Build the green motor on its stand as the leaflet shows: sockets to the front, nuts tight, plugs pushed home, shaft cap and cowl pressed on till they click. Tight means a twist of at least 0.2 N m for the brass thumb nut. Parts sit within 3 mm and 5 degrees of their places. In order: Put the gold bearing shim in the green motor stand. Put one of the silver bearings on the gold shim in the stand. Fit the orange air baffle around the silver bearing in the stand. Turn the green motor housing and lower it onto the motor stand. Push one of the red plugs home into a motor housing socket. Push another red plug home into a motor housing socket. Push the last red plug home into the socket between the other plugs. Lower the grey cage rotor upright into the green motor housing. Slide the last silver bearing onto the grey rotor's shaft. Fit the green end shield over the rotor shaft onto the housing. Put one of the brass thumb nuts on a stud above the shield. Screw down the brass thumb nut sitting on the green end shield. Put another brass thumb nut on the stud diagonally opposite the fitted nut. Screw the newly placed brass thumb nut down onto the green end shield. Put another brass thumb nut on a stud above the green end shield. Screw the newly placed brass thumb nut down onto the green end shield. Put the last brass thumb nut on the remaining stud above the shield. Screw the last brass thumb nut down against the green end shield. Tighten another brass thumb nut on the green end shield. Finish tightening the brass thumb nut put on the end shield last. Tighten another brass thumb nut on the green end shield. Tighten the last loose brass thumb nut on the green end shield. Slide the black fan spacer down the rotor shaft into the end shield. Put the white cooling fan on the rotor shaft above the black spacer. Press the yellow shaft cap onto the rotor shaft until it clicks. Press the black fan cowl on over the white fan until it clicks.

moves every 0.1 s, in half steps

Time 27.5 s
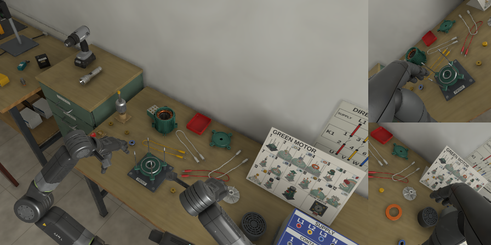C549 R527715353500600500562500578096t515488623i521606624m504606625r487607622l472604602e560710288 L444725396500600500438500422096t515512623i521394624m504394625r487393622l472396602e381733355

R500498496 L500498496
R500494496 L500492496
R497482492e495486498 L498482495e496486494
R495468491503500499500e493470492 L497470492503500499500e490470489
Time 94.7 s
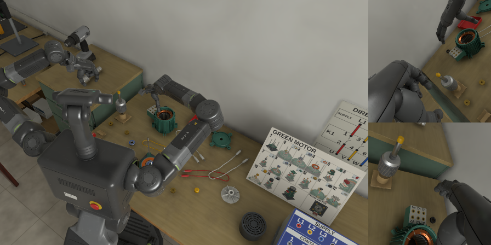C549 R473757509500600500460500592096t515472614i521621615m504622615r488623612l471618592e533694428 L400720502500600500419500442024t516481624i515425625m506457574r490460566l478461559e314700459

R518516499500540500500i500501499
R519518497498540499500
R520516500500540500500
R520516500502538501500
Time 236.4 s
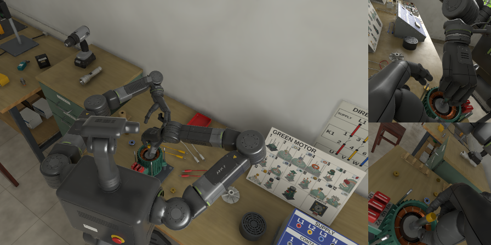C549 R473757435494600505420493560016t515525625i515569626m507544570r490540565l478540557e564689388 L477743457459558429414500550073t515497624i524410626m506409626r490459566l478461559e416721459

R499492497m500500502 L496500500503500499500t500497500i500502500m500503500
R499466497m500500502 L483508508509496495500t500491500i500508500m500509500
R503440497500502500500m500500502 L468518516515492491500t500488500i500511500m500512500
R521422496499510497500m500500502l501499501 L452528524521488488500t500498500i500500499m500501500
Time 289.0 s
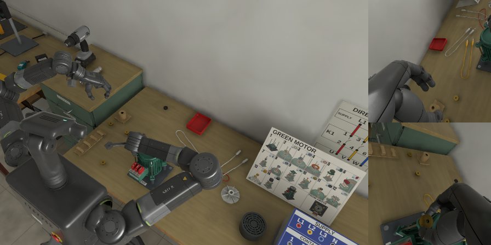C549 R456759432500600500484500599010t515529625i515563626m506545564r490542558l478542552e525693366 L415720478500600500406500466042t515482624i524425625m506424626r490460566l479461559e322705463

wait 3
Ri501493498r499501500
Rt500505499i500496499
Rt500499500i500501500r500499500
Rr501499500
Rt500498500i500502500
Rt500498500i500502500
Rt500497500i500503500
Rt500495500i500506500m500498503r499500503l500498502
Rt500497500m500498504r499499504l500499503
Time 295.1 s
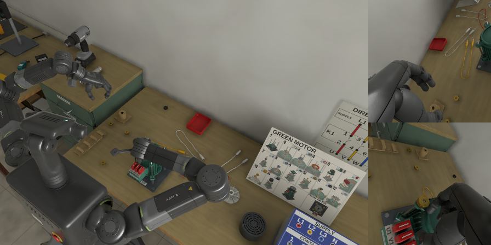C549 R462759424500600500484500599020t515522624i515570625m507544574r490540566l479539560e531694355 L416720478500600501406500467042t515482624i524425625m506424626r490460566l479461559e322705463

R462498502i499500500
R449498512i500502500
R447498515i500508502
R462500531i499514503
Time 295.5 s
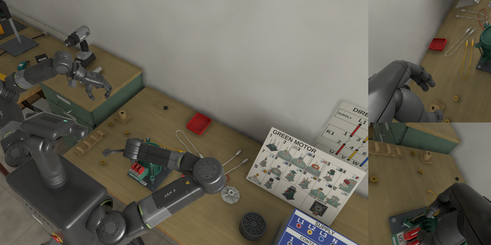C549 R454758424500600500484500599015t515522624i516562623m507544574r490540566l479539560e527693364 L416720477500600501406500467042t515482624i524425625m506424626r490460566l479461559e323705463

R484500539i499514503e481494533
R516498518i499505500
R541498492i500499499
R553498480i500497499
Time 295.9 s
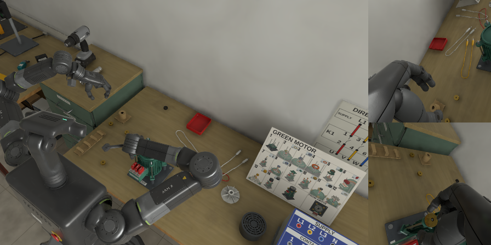C549 R455759429500600500484500599022t515522624i515574625m507544574r490540566l479539560e526693365 L415720478500600500406500466042t515482624i524425625m506424626r490460566l479461559e323705463

R549498478i500496500
R536498470i500491500
R512498464i501492499
R483500479i500495499
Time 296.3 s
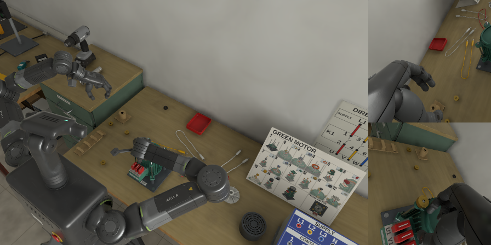C549 R462759424500600500484500599020t515522624i515570625m507544574r490540566l479539560e531695355 L416720478500600501406500467042t515482624i524425625m506424626r490460566l479461559e322705463

R460498502i500499500e483486538
R450498513i500502500
R449500516i500508502
R463500529i499513503
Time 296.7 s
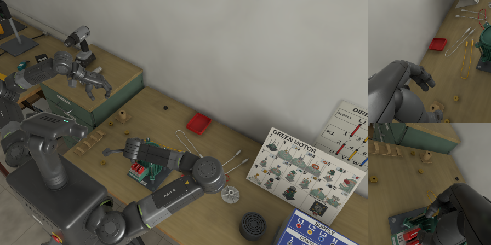C549 R454758424500600500484500599015t515522624i516561623m507544574r490540566l479539560e526692364 L416720477500600501406500467042t515482624i524425625m506424626r490460566l479461559e323705463

R485500537i498514503
R516500518i499504500
R540498494i500499499
R553498480
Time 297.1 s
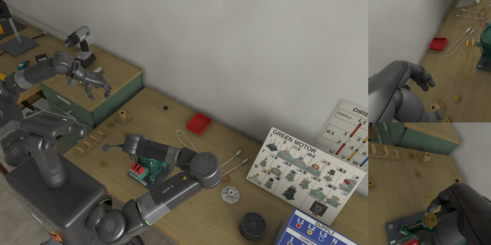C549 R455759429500600500484500599021t515522624i515574626m507544574r490540566l479539560e526693365 L415720478500600500406500466042t515482624i524425625m506424626r490460566l479461559e323705463

R551498479i500497500e524502447
R536500470i500491499
R512498464i500492499
R484500477i500495499
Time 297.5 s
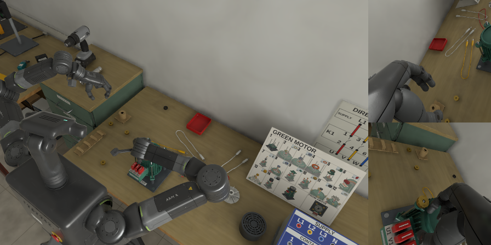C549 R462759424500600500484500599020t515522624i515570625m507544574r490540566l479539560e531694355 L416720478500600501406500467042t515482624i524425625m506424626r490460566l479461559e322705463

R462498502i500497500
R448498514i500501500
R447498515
R463500527i499513503
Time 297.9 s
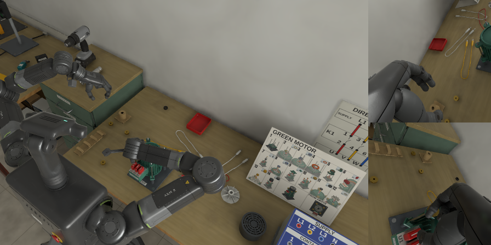C549 R453758424500600500484500599015t515522624i516562623m507544574r490540566l479539560e526693364 L416720477500600501406500467042t515482624i524425625m506424626r490460566l479461559e322705463

R487500538i499513503e482496531
R516500518i500505501e502500496
R540498494i500499500e521504463
R553496480e529506445
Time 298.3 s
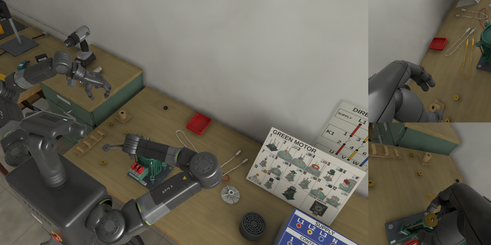C549 R455759429500600500484500599021t515522624i515574626m507544574r490540566l479539560e526693365 L415720478500600500406500466042t515482624i524425625m506424626r490460566l479461559e323705463

R551496479e524504447
R534500469i500491498
R512500464i500492498
R486500478i500495499
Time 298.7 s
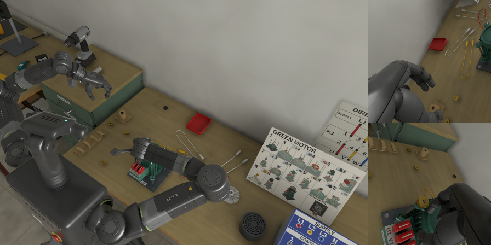C549 R462759424500600500484500599020t515522624i515570625m507544574r490540566l479539560e531694355 L416720478500600501406500467042t515482624i524425625m506424626r490460566l479461559e323705463

R462498501i500499500
R449498512i500502501
R447500515
R463500529i499512503
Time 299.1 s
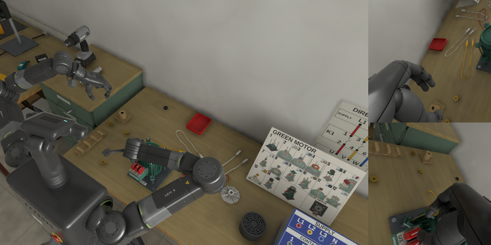C549 R454759424500600500484500599015t515522624i516562624m507544574r490540566l479539560e527693364 L416720477500600501406500467042t515482624i524425625m506424626r490460566l479461559e323705463

R484498539i499513502
R516498518i500505500e502500496
R541498492i500499500e519500463
R555498481e527504446
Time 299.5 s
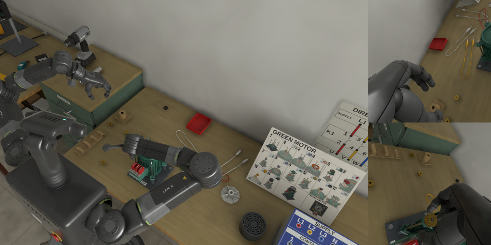C549 R455759429500600500484500599022t515522624i515575626m507544574r490540566l479539560e526693364 L415720478500600500406500466042t515482624i524425625m506424626r490460566l479461559e323705463

R549498483
R532500488i500491499
Ri501492499
Ri500495499
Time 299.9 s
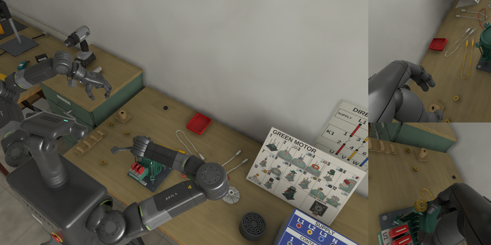C549 R462758427500600500484500599020t515522624i515570625m507544574r490540566l479539560e530694358 L416720477500600501406500467042t515482624i524425625m506424626r490460566l479461559e322705463

R499500497
R501500494i499500500
R505498478i500502500
R504498467i500503500
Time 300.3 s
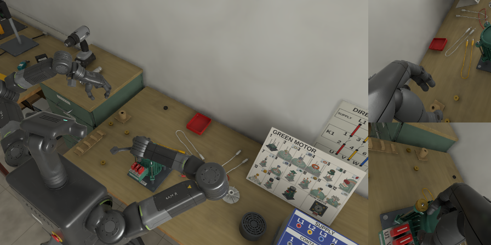C549 R462759426500600500484500599019t515522624i515569625m507544574r490540566l479539560e530694357 L415720478500600500406501466042t515482624i524425625m506424626r490460566l479461559e322705463

R485498480
R462498502
R450500513
R444498516
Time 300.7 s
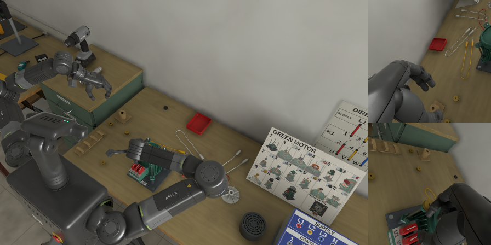C549 R457758424500600500484500599015t515522624i516561623m507544574r490540566l479539560e528693361 L416720477500600501406500467042t515482624i524425625m506424626r490460566l479461559e323705463

R458500529i499512503e473490549
R484498539i499514503
R516498518i499505501
R541498492i500499500
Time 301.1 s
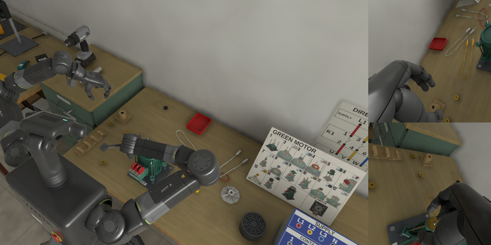C549 R452759430500600500484500599021t515522624i515574626m507544574r490540566l479539560e525692367 L415720478500600500406501466042t515482624i524425625m506424626r490460566l479461559e322705463

R553498480
R551498479i500496499
R536500470i500491499
R512498464i501492499
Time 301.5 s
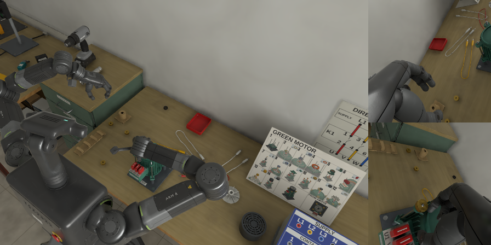C549 R462759426500600500484500599021t515522624i515572625m507544574r490540566l479539560e530695357 L416720478500600501406500467042t515482624i524425625m506424626r490460566l479461559e323705463

R483500479
R462498502e480484539
R448498514i500501500
R447498515i500507501
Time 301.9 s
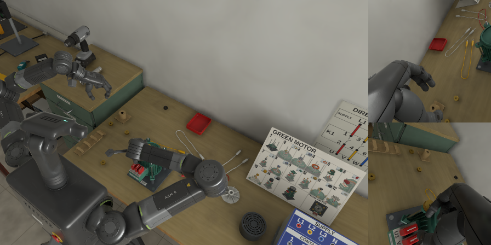C549 R456758424500600500484500599015t515522624i516561623m507544574r490540566l479539560e528692361 L416720477500600501406500467042t515482624i524425625m506424626r490460566l479461559e323705463

R463500527i499512502
R487498538i499512502
R516500518i499503501
R541498492i500499500
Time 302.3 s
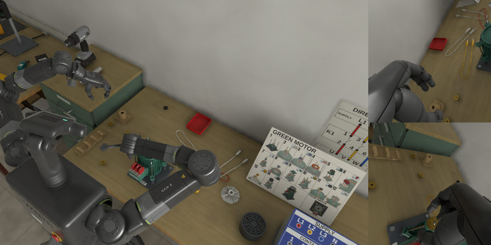C549 R452759430500600500484500599021t515522624i515573626m507544574r490540566l479539560e525693367 L415720478500600500406500466042t515482624i524425625m506424626r490460566l479461559e322705463

R553498480
R551498479
R536500470i500491499e519500454
R512498464i500492499
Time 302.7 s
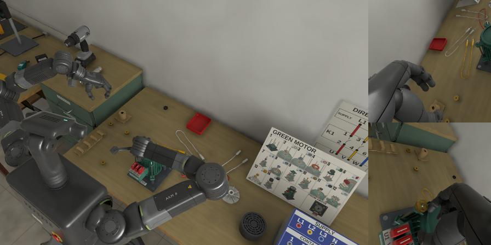C549 R462759426500600500484500599021t515522624i515573625m507544574r490540566l479539560e530694357 L416720478500600501406500467042t515482624i524425625m506424626r490460566l479461559e323705463

R483500479i500495499
R462498502i500499500
R450498513i500501500
R447498515i500507502
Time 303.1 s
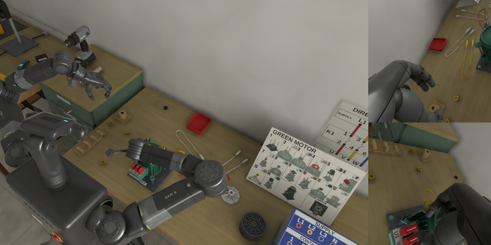C549 R456758424500600500484500599015t515522624i516561623m507544574r490540566l479539560e528693361 L416720477500600501406500467042t515482624i524425625m506424626r490460566l479461559e323705463

R461500528i499512503
R484498539i499514503
R516498518i500504500
R541498492i500499499e519500463
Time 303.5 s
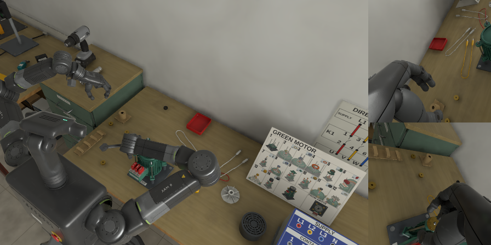C549 R452759430500600500484500599021t515522624i515574626m507544574r490540566l479539560e525693367 L415720478500600500406501466042t515482624i524425625m506424626r490460566l479461559e322705463

R553498480
R551498479
R536500470i500491499
R513498462i500492500
